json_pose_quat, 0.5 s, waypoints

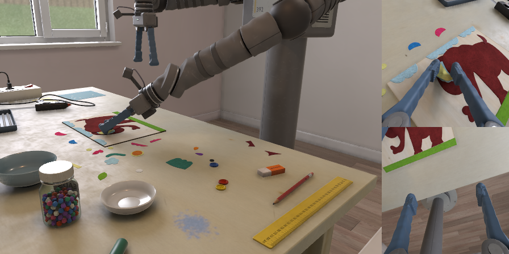R 516 -186 194, 0 0 -100, 0 -100 0, 124. L 722 -20 26, 63 -53 -57, -65 -76 0, 23. Camera 995 874 314, -51 -80 -31, -85 53 1
{"right": {"position": [0.516, -0.186, 0.194], "rotation": [0.000, -1.000, 0.000, 0.000], "gripper": 0.124}, "left": {"position": [0.722, -0.020, 0.026], "rotation": [0.160, 0.832, -0.305, 0.435], "gripper": 0.023}}

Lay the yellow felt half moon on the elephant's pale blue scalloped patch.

{"left": {"position": [0.723, -0.020, 0.042], "rotation": [0.160, 0.832, -0.305, 0.434], "gripper": 0.024}}
